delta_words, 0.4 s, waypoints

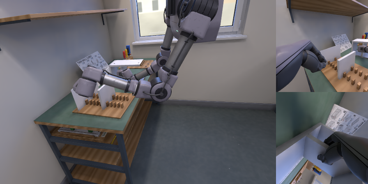R -197 534 1385, 22 28 93, -97 15 18, 10, tips 15 36 124, 22 62 125, 5 59 125, -12 57 122, -30 56 110. L -316 360 767, 3 75 66, 76 42 -51, 0, tips 14 -38 123, 20 -48 125, 5 -50 124, -11 -51 122, -37 -88 109. Base. Camera 1417, -5 47 88, 99 11 0

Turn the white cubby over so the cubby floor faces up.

R left 7 up 39 near 22 tipnear 13 tipleft 3 close 10t505536480i498479492m500488495r501493497l500500500 L right 0t500497500i500498500m500501500r500500500l500500500 B500500500
